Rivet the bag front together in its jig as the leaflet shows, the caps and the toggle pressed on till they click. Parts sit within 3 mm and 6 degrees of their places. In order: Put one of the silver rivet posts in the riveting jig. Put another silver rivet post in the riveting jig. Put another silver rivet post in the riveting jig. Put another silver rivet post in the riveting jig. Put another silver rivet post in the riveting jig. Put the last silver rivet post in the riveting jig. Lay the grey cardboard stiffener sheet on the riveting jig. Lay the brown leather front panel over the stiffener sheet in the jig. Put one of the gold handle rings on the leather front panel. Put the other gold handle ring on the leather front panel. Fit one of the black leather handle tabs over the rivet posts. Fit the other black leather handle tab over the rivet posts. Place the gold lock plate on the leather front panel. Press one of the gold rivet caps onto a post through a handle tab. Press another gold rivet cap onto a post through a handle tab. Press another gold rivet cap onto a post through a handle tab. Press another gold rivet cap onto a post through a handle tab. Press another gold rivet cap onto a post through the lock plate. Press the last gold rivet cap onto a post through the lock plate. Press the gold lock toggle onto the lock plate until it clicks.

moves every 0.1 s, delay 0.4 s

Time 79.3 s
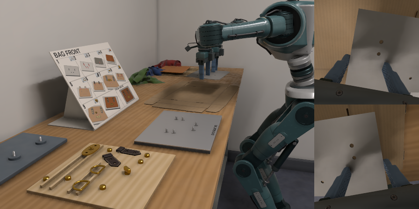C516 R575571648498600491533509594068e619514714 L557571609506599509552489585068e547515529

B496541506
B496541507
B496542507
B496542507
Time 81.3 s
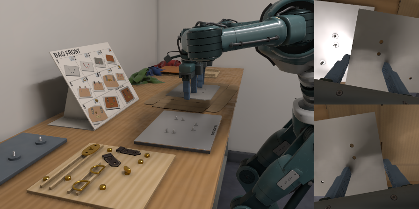C516 R544571558499600491524509597068e582514628 L529571518505599509544489589068e527515437

B497531505
B498529505
B498528504
B498526504
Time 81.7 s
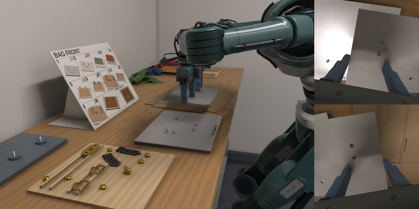C516 R539571543499600491523509597068e577514613 L526571502505599509543489590068e525515422

B497524504
B498522504
B498521503
B498520503
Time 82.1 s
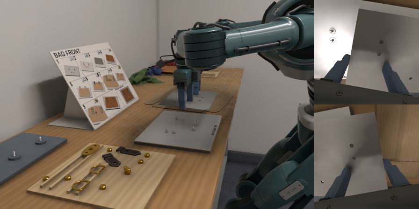C516 R536571529499600491522509597068e572514600 L523571489505599510541489590068e523515408

B498518503
B499515503
B499513502
B499511501
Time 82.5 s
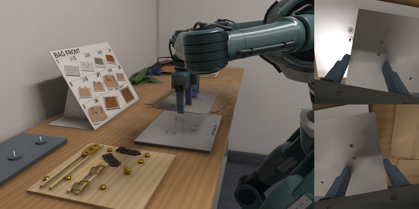C516 R533571519500600491521509597068e568514590 L521571478505599510540489591068e522515397

B499510501
B499508501
B500506501
B500504501
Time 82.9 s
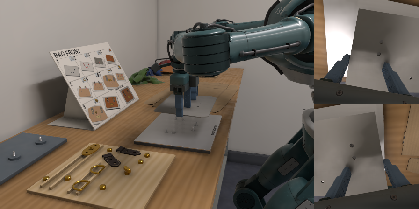C516 R531571512500600491520509598068e566514583 L519571471505599510540489591068e521515390

hold
hold
hold
hold
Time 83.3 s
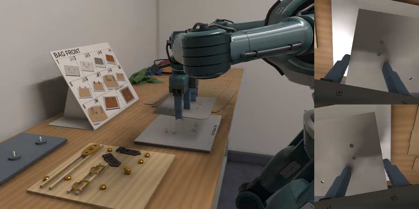C516 R530571508500600491520509598068e565514580 L518571467505599510539489591068e520515386

hold
R495507493 L498508503
R492516491 L495516501
R492521490 L494521501502501499500
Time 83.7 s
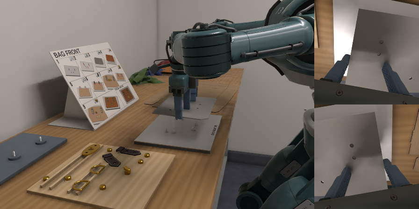C516 R530571507500600490519509598068e565514579 L518571466505599510539489591068e520515386

R494519491 L495520502
R496517493498500501500 L498518504
R498514494 L501514504
R499511494 L502510505
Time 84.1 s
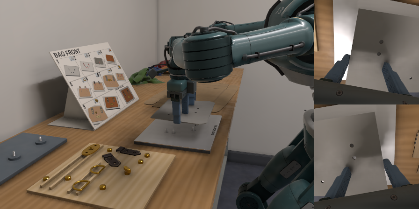C516 R528575507500600490519509598068e564516578 L516575465505599510539489591067e521517385

R499507494 L502507505
R499503495 L502504505
hold
hold
